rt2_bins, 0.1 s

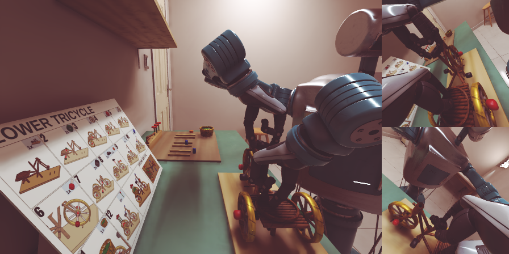R 520 -145 976, 1 -1 -100, -66 75 -2, 14, tips 15 27 125, 15 69 125, 6 44 65. L 591 -94 891, 0 -2 -100, 29 96 -1, 0, tips 15 -36 124, 16 -56 125, 6 -44 74. Base. Camera 923 10 1121, -69 -67 -25, -69 72 -1

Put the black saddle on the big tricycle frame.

0 128 128 128 128 128 128 254 128 128 128 128 128 128 128 128 128 128 128 128 128 128 128 231 128 127 128 128 128 128 128 128 128 128 128 128
